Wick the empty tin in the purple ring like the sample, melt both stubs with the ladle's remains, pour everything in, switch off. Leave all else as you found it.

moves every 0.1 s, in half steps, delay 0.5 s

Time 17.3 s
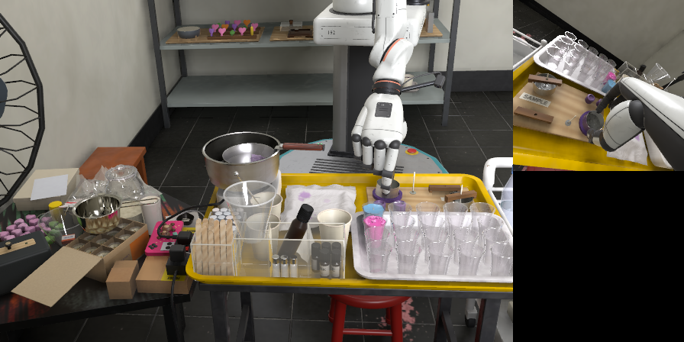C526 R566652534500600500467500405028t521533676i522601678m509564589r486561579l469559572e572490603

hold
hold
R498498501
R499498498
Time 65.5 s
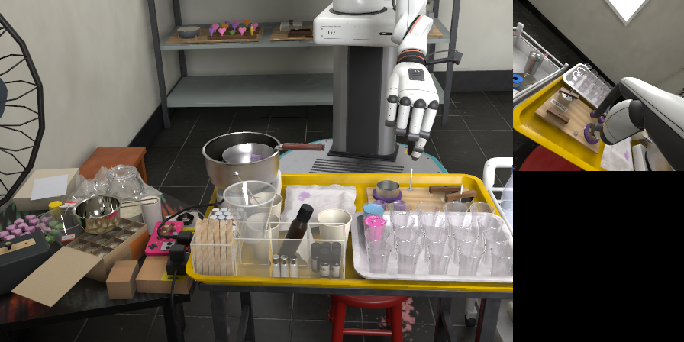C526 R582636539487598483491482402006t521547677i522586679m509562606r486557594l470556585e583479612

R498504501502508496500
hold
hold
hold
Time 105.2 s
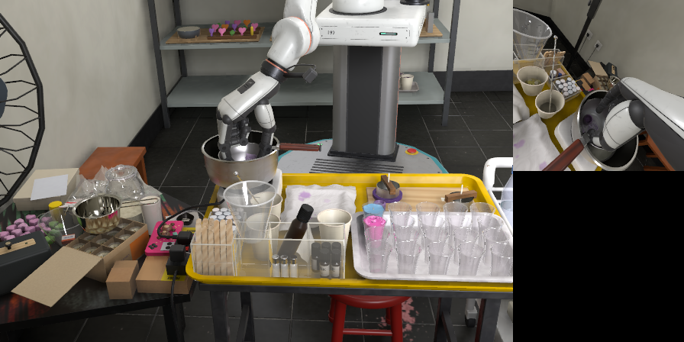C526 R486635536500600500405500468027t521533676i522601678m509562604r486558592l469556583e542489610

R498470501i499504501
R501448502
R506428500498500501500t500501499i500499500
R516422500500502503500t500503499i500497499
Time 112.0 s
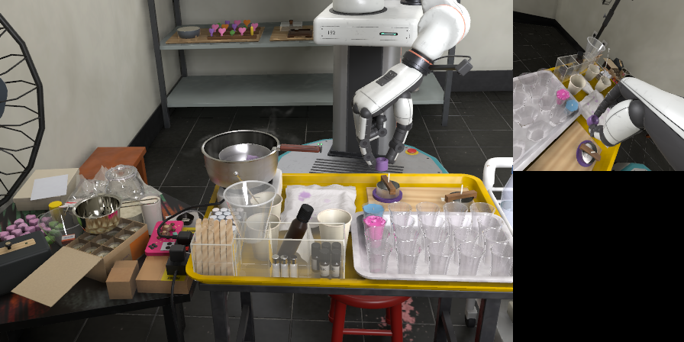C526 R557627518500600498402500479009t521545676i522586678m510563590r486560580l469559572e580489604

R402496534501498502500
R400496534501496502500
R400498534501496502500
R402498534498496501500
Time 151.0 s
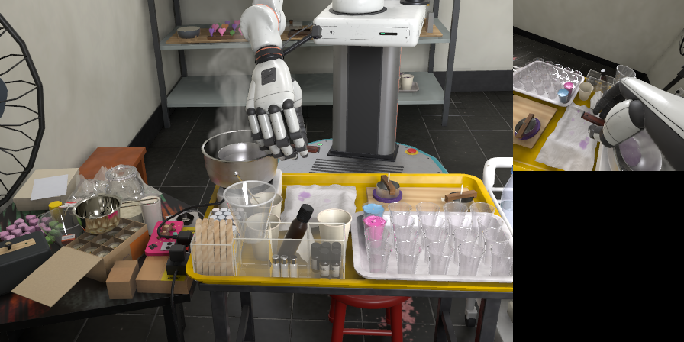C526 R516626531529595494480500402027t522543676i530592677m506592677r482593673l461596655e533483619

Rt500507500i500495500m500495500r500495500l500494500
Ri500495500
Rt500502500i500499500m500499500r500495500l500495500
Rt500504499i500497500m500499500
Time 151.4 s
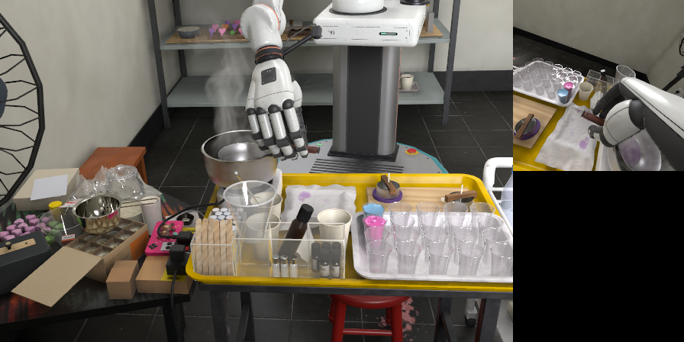C526 R516626531529595494480500402029t521541677i530591678m506592678r482593673l461596655e533482620

Rt500506498i500495499m500498499
Ri500495499
Rr500495500l499495500
hold
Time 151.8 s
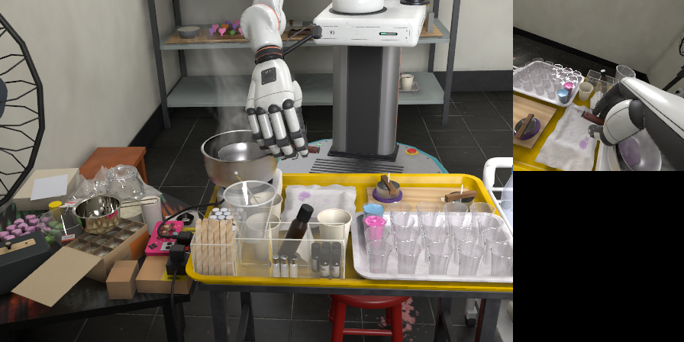C526 R516626531529595494480500402022t521545677i530588678m506588678r482589673l461592655e533482620

hold
R501500502r500499500l499499500
Rt501504499l499499500
hold
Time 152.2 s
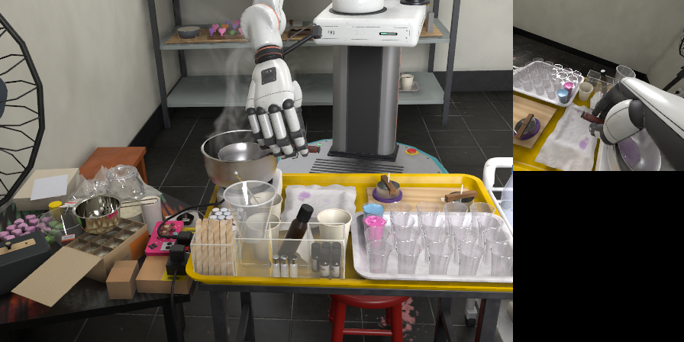C526 R516626531529595494480500402016t521549676i530586678m506586677r482587673l462589655e533482620

Rt501505499i500496499r500499499
Rt501515495i500491497m500497499r500497499l499498500
Rt503528490i499484495m500493498r500496499
Rt504535486i499480493m500491497r501496498l499498499
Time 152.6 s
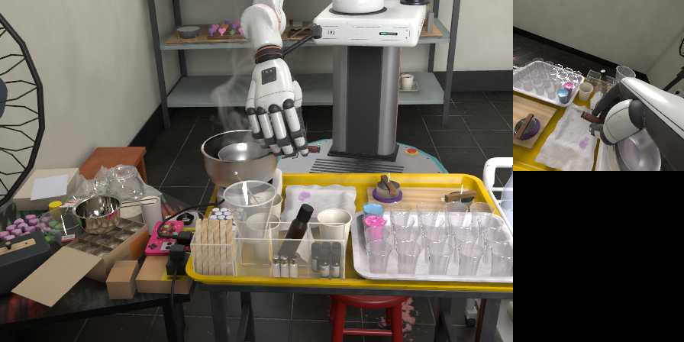C526 R516626531529596494481499402016t521548676i530586678m506586677r482583673l462586655e533482620

Rr501495498
Rt503534486i499479492m501491497l499498500
Rl498500500
Ri498478492
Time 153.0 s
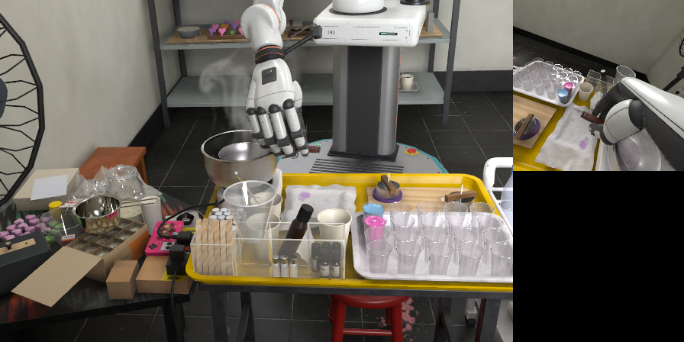C526 R516626531529596494481500402015t522549676i530585678m506586677r482583673l462585655e533482620

Rm500491496l498499500
hold
R499496498507500499500
R498494491517500496500
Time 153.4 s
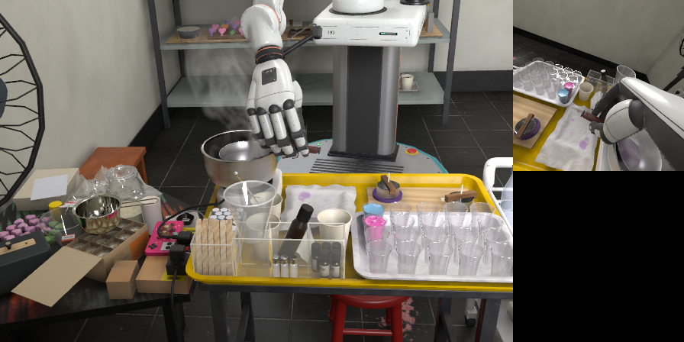C526 R517626531529595494481500402013t523551675i530586678m506584677r483582672l462584655e533482619

R498492486519500494500
R500490487516500494500
R498490491515500495500t501530489i500480493m501493497r500497499
R493494492517500498500t501526490i500482493l501500500
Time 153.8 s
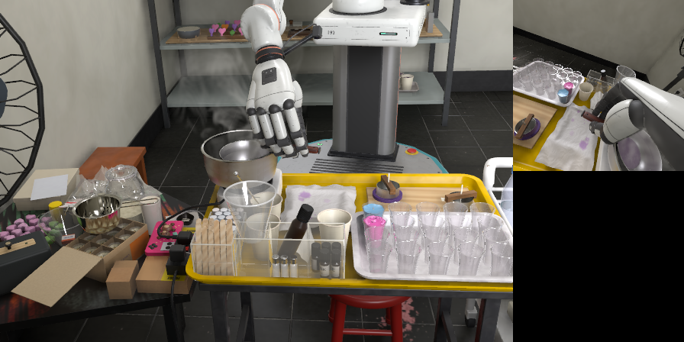C526 R517626531529595494481500402012t522551676i529586678m506584677r483581672l462584655e533482619

R491492489521500497500t500524491i500483494m501494497r500498499
R493492485526500496500t501527489i499481493m500493497r500496499
R493492482530500495500t502532487i499480492m500492496l500499500
R493494482532500494500t502534486i499479492m500491496r501495498
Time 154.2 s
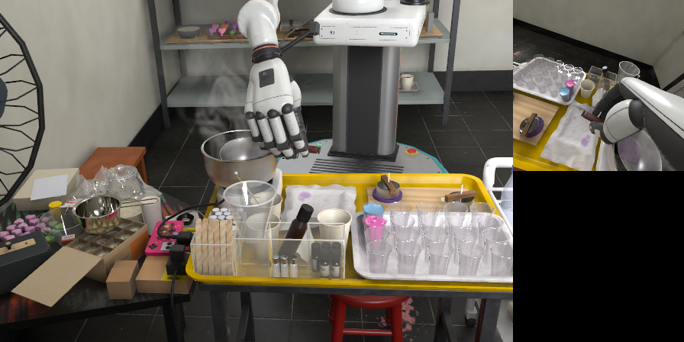C526 R516625529533594506481512403013t522551676i529586678m505584677r483581672l461583655e533484618

R491490484532500494500t502533486r501494498
R492488488529500496500
R495480488526500496500
R498474489523498496500
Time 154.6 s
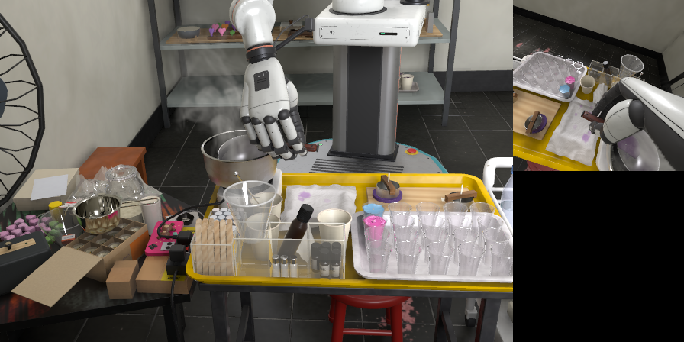C526 R515624528536591520482528406013t522551676i530585678m506584677r482583673l462583655e533488614

R498462491519498497500
R498450494514500498500
R499440496509500498500
R502438499506498498500
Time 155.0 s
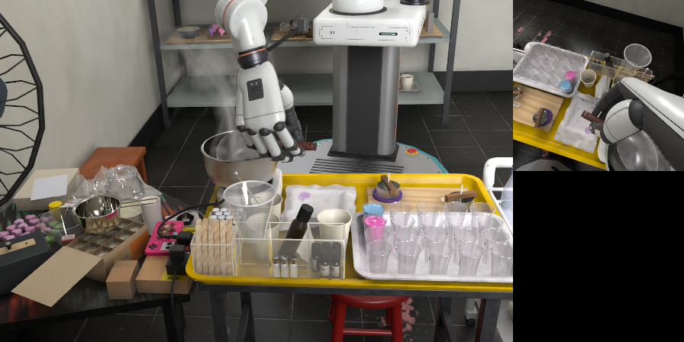C526 R513622525541582540483550415013t522551676i530585678m506584677r482583673l461582655e532500607

R500442500504498499500r501493497
R501450502
R501460502
R501468502
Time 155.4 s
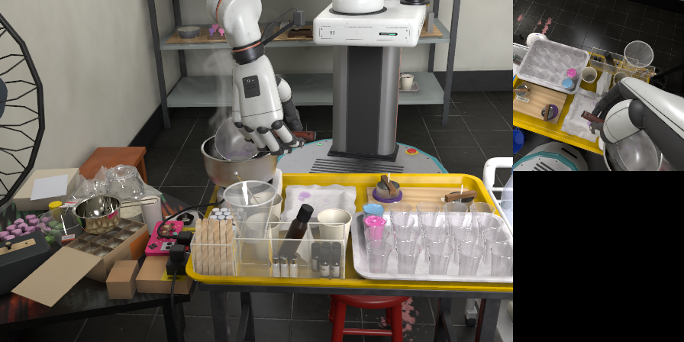C526 R513614524543574551485562423013t522551676i530585678m506584677r482583673l461582655e531508604

R501482502
R501492502
hold
R500498503501500502500
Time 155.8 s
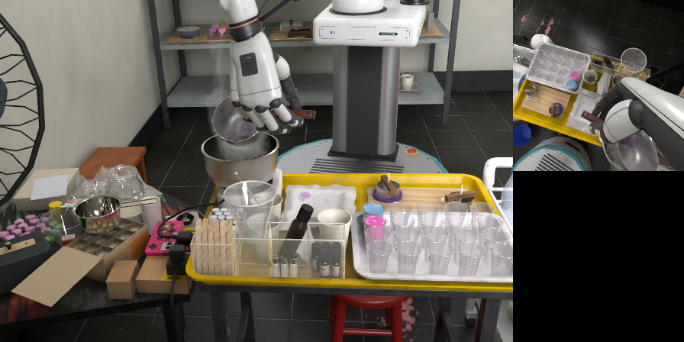C526 R513602523544573553486564424013t522551676i530585678m506584677r482583673l461582655e532506604

hold
hold
hold
hold
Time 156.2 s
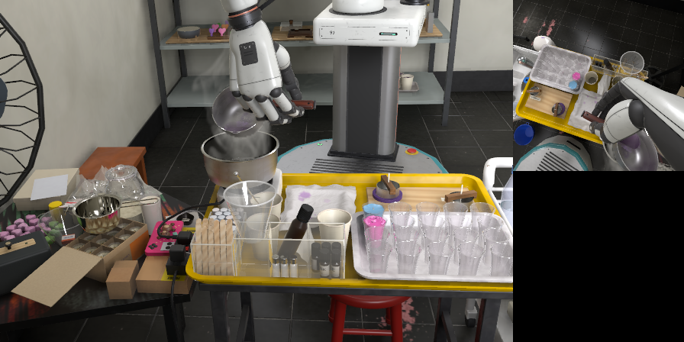C526 R513598523544572553486564424013t522551676i530585678m506584677r482583673l461582655e532505605

hold
hold
hold
hold
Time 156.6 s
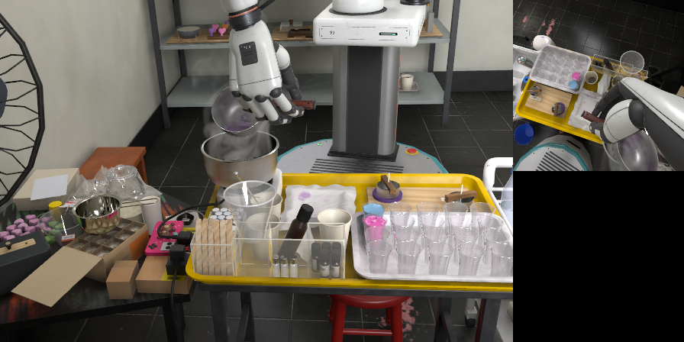C526 R513598523544572553486564425013t522551676i530585678m506584677r482583673l461582655e532505605

hold
R511496509501492502500
R523496520500482500500
R535496528500474500500
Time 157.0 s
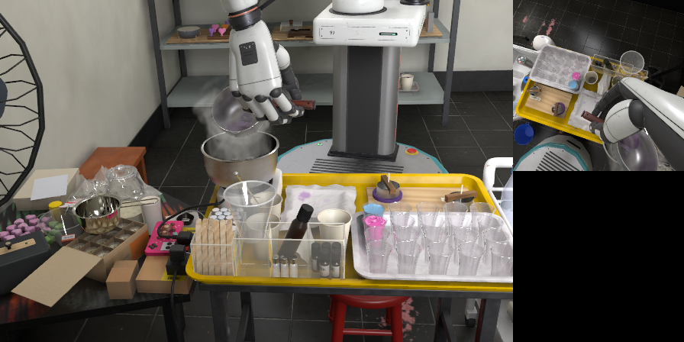C526 R513598523544572553486564425013t522551676i530585678m506584677r482583673l461582655e532505605

R537496531498468501500
R543496534500466500500
R544496536500466500500
R541498536500466500500
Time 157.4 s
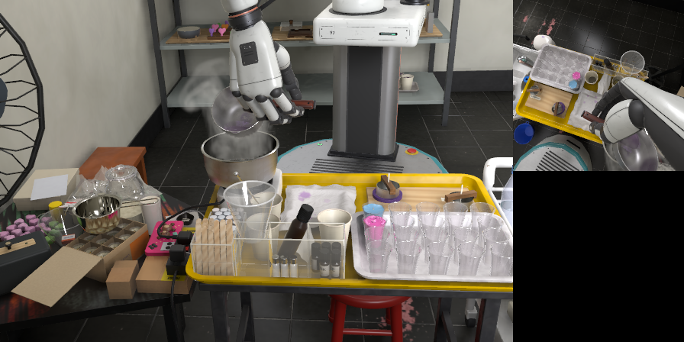C526 R513598524543572554487564424013t522551676i530585678m506584677r482583673l461582655e533504605

R541496536500466500500
R540496537502466499500
R536496535502466499500t502532487m501490496r501493497
R533496535500466500500
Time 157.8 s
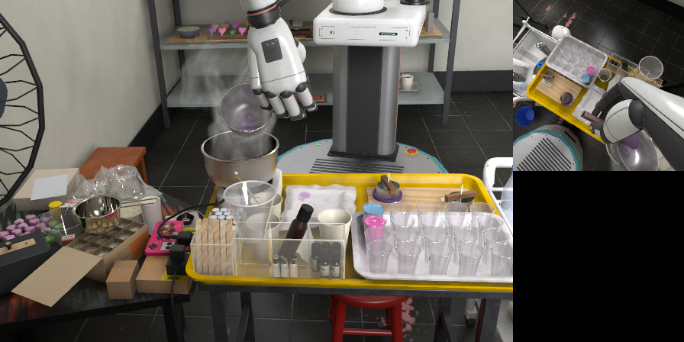C526 R521598531530573562505564423013t522551676i530585678m506584677r482582673l461582655e537497606

R527496535500466500500
R524496534501468502500
R520498533501468502500
R522498534500466500500
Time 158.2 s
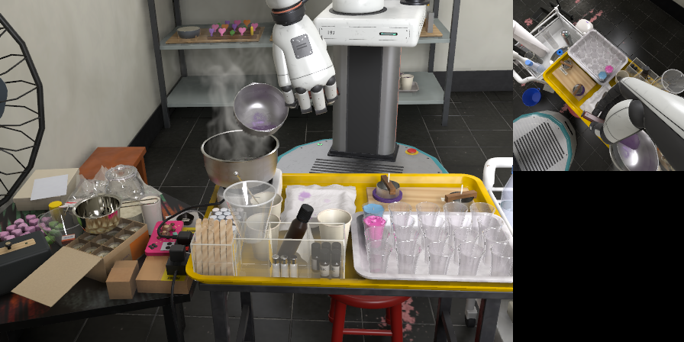C526 R529598539513573567525563427013t522551676i530585678m506584677r482582673l461582655e543491608

R522498534500466500500
R522498534501466502500
R522500534501466502500
R519504531501468502500
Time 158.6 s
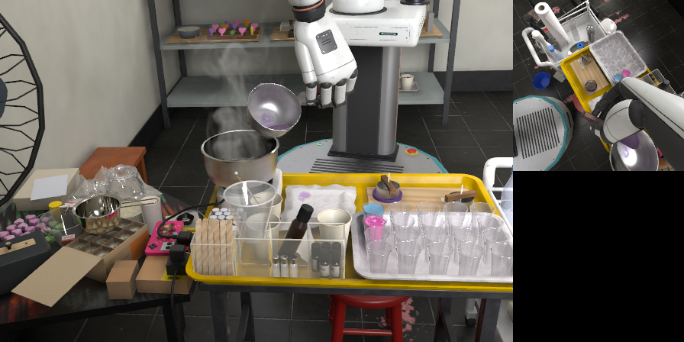C526 R534598546496573569543563435013t522551676i530585678m506584677r482582673l461582655e548485610

R519508528501468502500
R518514527500466500500
R518520527500466500500
R517522525501468502500
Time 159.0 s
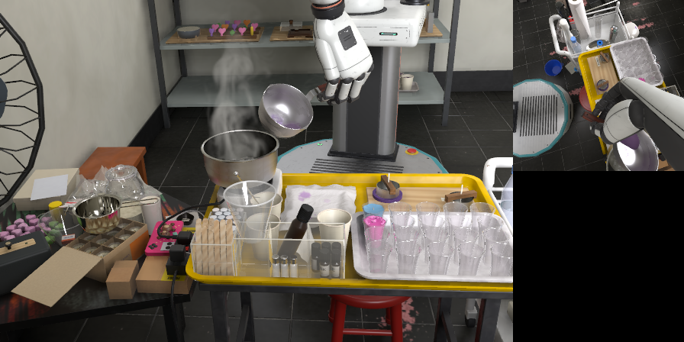C526 R538598553478572565558564449013t522551676i530585678m506584677r482582673l461582655e553481612

R518524524501466502500
R518526521500466500500
R518530521500466500500
R518538518498468501500
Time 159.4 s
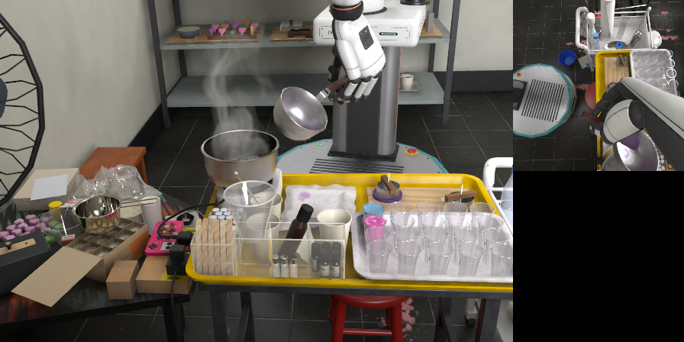C526 R541600558462572558569564466013t522551676i530585678m506584677r482582673l461582655e558477614

R516544515498468501500
R516552513500468503500
R515558511500470503500
R516564510498476501500
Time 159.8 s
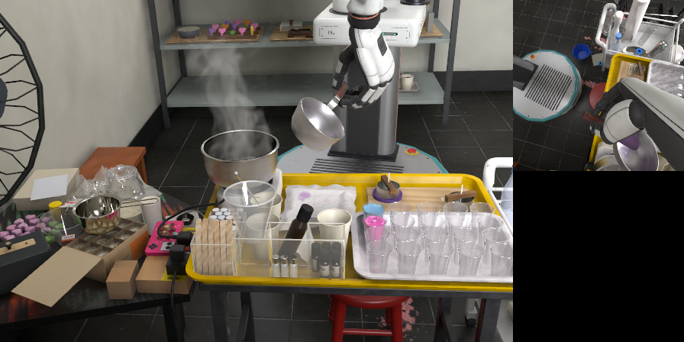C526 R544606563448571547575565485013t522551676i530585678m506584677r482582673l461582655e562476614

R514566507498484501500
R510558505498490501500
R507544502497492500500
R504522502
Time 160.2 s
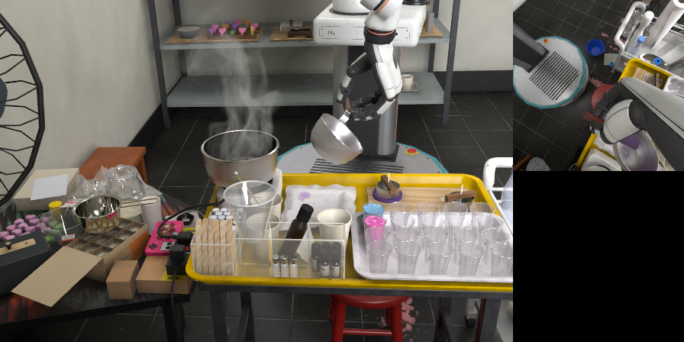C526 R547616565437570533575566504013t522551676i530585678m506584677r482582673l461582655e567478612

Rt501532487i499480493m500490495r501492497
hold
R499496498497500500500
hold
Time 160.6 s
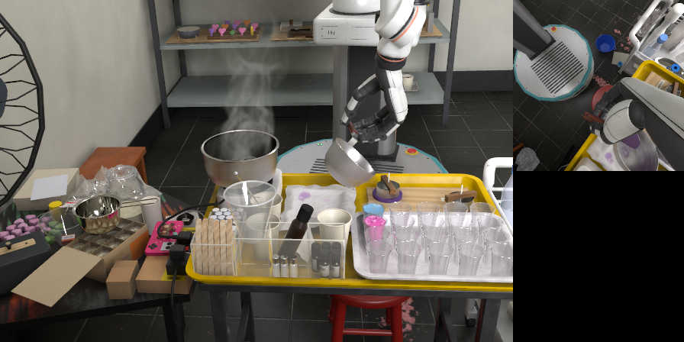C526 R550630566432568525573567515013t522551676i530585678m506584677r482582673l461582655e570485606

R498498501497500500500
R500498503
hold
hold
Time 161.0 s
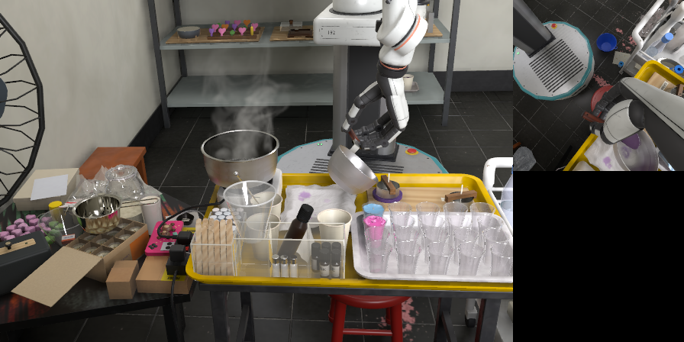C526 R551633566431569523573567516013t522551676i530585678m506584677r482582673l461582655e571487605

hold
hold
R498498501497500500500
hold
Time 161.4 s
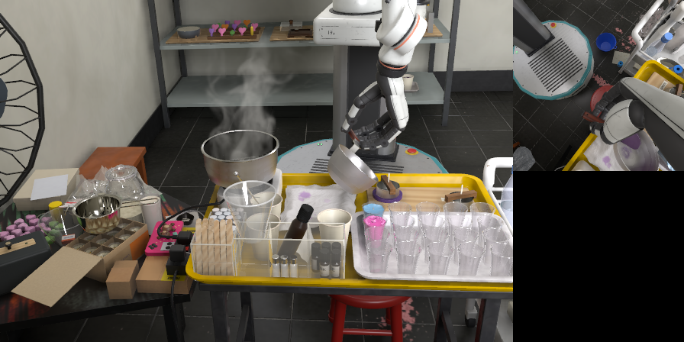C526 R551633565431569523573567516013t522551676i530585678m506584677r482582673l461582655e571486605

hold
hold
hold
hold
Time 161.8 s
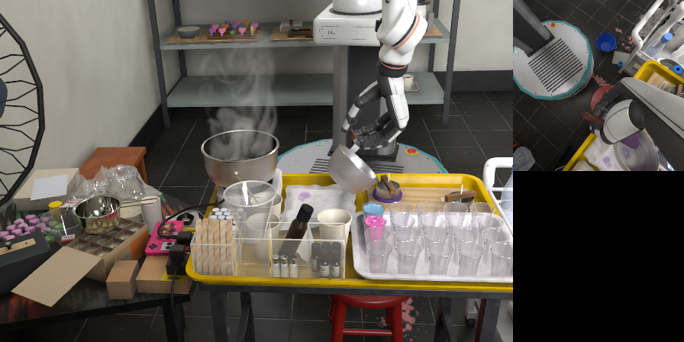C526 R551633565431569523573567516013t522551676i530585678m506584677r482582673l461582655e571486605

hold
hold
hold
R513502494498500510500
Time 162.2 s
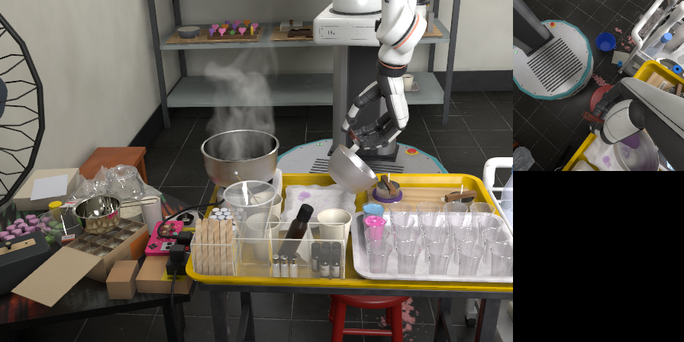C526 R551633565431569522573567515013t522551676i530585678m506584677r482582673l461582655e571486605

R526508488499502520500
R529510494498500523500
R521508500497500518500
R515504503496500517500
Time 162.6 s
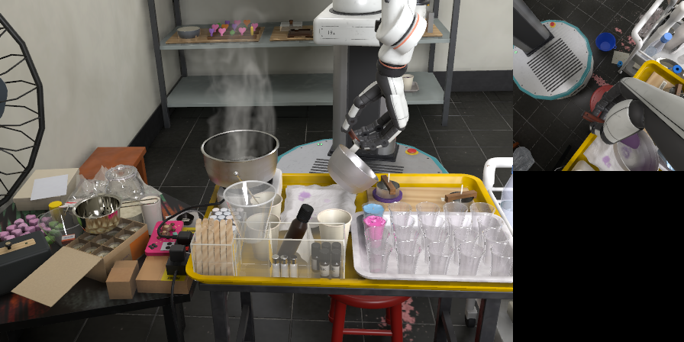C526 R551633565431569522573567515013t522551676i530585678m506584677r482582673l461582655e571486605

R513502502495500515500
R510504502496498514500
R510504502498498513500
R507502502496500511500
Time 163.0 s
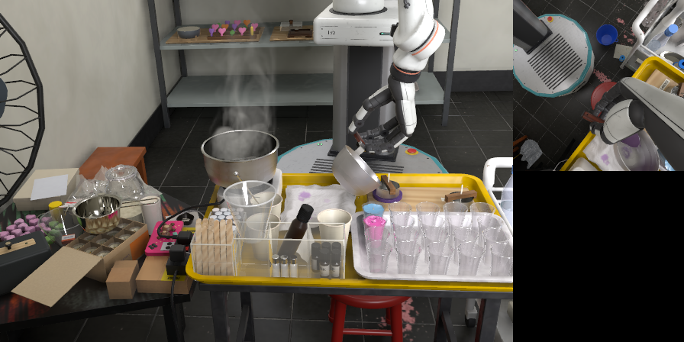C526 R554635564424561523565575515013t522551676i530585678m506584677r482582673l461582655e576490603

R505500503498500510500
R505498503498500510500
R507498502498498510500
R506498500498500510500
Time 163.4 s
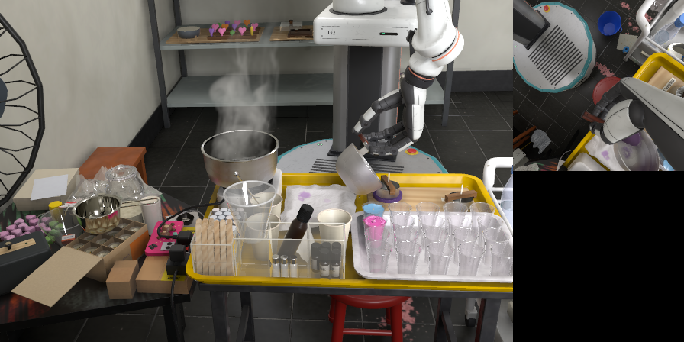C526 R557635564418552522556582513013t522551676i530585678m506584677r482582673l461582655e582492602

R504500502498500510500
R504500502497500508500
R505500503497500508500
R505500503498500510500
